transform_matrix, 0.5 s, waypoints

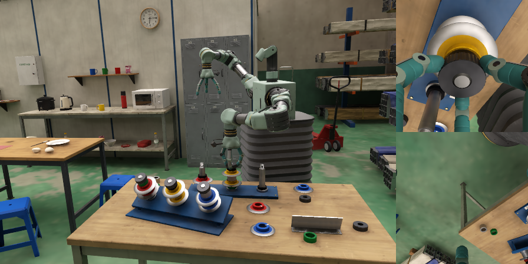R 373 -256 463, 0 0 -100, 0 100 0, 142, tips 0 -82 147, 71 41 147, -71 41 147. L 333 322 148, 0 0 -100, 65 -76 0, 44, tips 0 30 146, 25 -15 146, -26 -15 146. Base. Camera 595 1781 647, -7 -97 -21, -100 8 -5
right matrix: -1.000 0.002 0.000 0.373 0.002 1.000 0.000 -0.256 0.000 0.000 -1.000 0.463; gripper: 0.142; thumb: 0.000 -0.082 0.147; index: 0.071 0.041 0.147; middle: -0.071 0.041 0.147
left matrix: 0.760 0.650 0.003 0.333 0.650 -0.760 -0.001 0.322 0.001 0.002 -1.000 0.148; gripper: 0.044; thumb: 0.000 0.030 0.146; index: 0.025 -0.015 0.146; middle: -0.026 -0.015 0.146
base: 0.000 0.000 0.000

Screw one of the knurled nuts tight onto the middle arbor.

right matrix: -1.000 0.003 -0.001 0.373 0.003 1.000 0.001 -0.257 0.001 0.001 -1.000 0.463
left matrix: 0.856 -0.517 0.001 0.331 -0.517 -0.856 0.002 0.322 0.000 -0.002 -1.000 0.149; gripper: 0.029; thumb: 0.000 0.007 0.136; index: -0.001 0.001 0.132; middle: 0.002 0.000 0.132
